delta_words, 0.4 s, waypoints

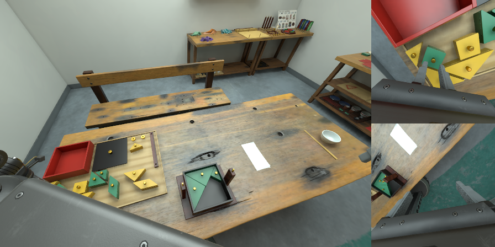R 549 336 162, 0 100 0, 96 0 -28, 110. L -658 684 204, 0 100 0, 93 0 -37, 28. Base. Head 16 48. Camera 1545, 0 74 67, 100 0 0

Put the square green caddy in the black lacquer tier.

L right 1 down 46 tipaway 0 B500500500
